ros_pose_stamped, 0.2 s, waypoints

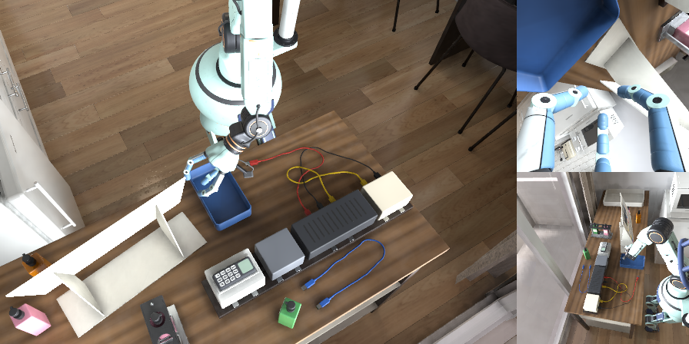R 290 -320 146, -1 -74 -67, 30 -64 71, 50, tips 0 -33 146, 28 16 147, -29 17 147. Base. Camera 882 -468 1190, -44 26 -86, 50 87 0
pose: {position: {x: 0.2903, y: -0.3204, z: 0.1461}, orientation: {x: 0.903, y: 0.137, z: -0.066, w: 0.401}}
gripper: {position: 0.0500}
thumb: {thumb_x: 0.0000, thumb_y: -0.0331, thumb_z: 0.1464}
index: {index_x: 0.0284, index_y: 0.0162, index_z: 0.1466}
middle: {middle_x: -0.0288, middle_y: 0.0167, middle_z: 0.1467}
base: {forward: 0.0000, left: 0.0000, turn_left: 0.000}

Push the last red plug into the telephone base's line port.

pose: {position: {x: 0.2992, y: -0.3288, z: 0.1528}, orientation: {x: 0.857, y: 0.239, z: -0.134, w: 0.436}}
gripper: {position: 0.0497}
index: {index_x: 0.0285, index_y: 0.0161, index_z: 0.1465}
middle: {middle_x: -0.0289, middle_y: 0.0167, middle_z: 0.1466}
base: {forward: 0.0002, left: -0.0002, turn_left: 0.000}
